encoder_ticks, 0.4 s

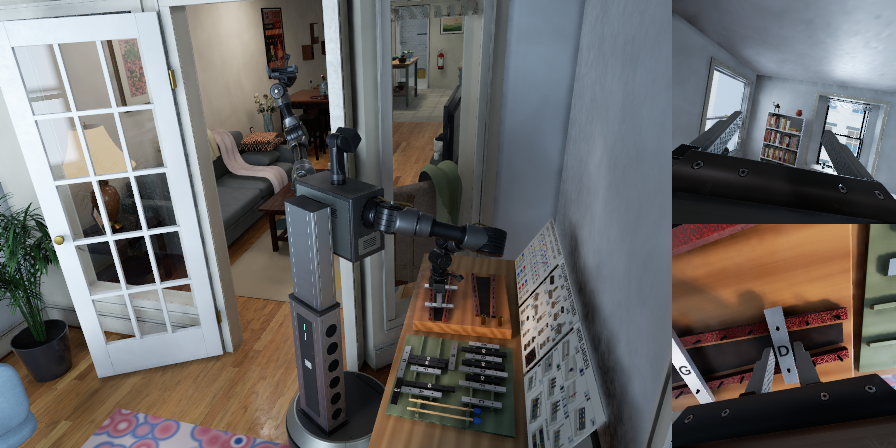R joints 73 54 -111 134 -70 -33 41, 315 -328 86, 1 -1 -100, -81 -59 0, 28. L joints 125 50 -5 55 -58 81 140, 175 491 1028, -63 -71 33, -75 66 -3, 110. Torso joints 804. Base. Camera -1086 -1409 1241, 57 71 -40, 76 -64 -6
2877,2664,780,3575,1246,1673,2511,28,3476,2622,1990,2669,1386,2966,3643,110,804,0,0,2048

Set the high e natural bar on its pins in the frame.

2918,2853,812,3584,1260,1754,2338,28,3476,2620,1992,2671,1385,2963,3643,110,803,0,0,2048
